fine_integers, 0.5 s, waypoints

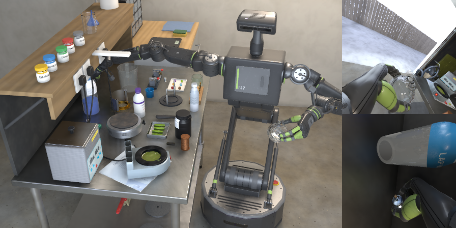R 12 -951 845, -58 -37 -72, 68 -70 -19, 16, tips 16 25 124, 15 67 125, 6 44 63, -10 42 56, -22 42 51. L 460 169 989, 21 -88 -42, -97 -23 0, 74, tips 15 1 124, 24 -88 126, 6 -89 126, -11 -43 56, -22 -41 51. Base. Camera 1817 164 1873, -81 -28 -52, -31 95 -2
1242,-95076,84492,25758,11599,-11215,1573,1554,2494,12393,1545,6685,12527,632,4449,6288,-1038,4234,5587,-2185,4153,5097,46032,16906,98949,17210,-13703,11030,7441,1492,76,12421,2352,-8816,12555,604,-8915,12557,-1054,-4314,5621,-2203,-4150,5082,0,0,0

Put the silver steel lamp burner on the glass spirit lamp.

2776,-89339,86230,25792,11479,-11212,18,1655,3594,12193,1645,5685,12327,634,4456,6286,-1060,4260,5556,-2112,4063,5160,49831,11205,101014,16345,-14413,10482,5990,1754,-4035,11927,2161,-6661,12364,564,-6842,12229,-982,-4256,5589,-2165,-4152,5080,-26,-35,6
